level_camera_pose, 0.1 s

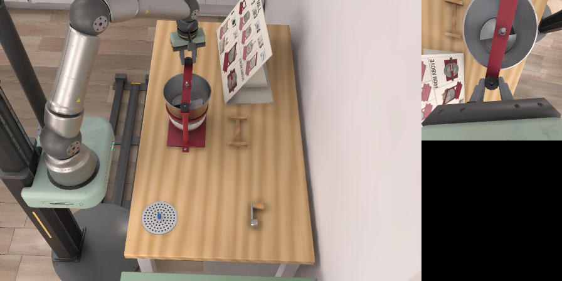R -50 1128 1122, 0 100 0, -97 0 -26, 29. Base. Camera 1350, 2 82 57, 100 -3 0
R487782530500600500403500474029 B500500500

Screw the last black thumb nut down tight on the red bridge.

R488782530500600500402500483040
